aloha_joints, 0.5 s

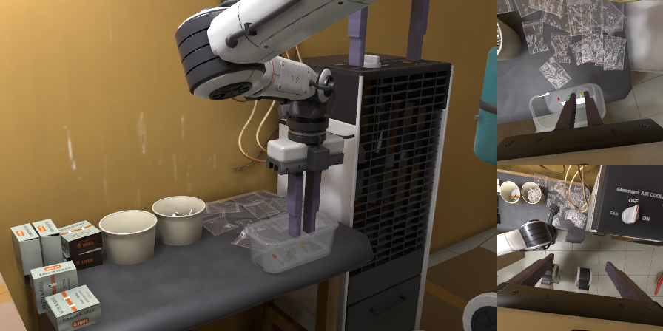R joints 95 24 -81 104 -83 99 -99, 406 -63 343, 0 0 -100, 0 -100 0, 128. L joints 61 17 -90 79 -117 77 60, 456 61 42, 1 0 -100, -8 -100 -1, 20. Torso joints 98. Camera -177 616 441, 78 -54 -32, -57 -82 1
[1.064, 0.303, -1.564, 1.383, -2.038, 1.347, 1.049, 0.16, 1.658, 0.427, -1.419, 1.821, -1.446, 1.732, -1.732, 1.00, 0.098]

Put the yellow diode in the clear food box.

[1.193, 0.356, -1.483, 1.556, -1.930, 1.523, 1.110, 0.16, 1.658, 0.427, -1.419, 1.820, -1.446, 1.733, -1.731, 1.00, 0.098]
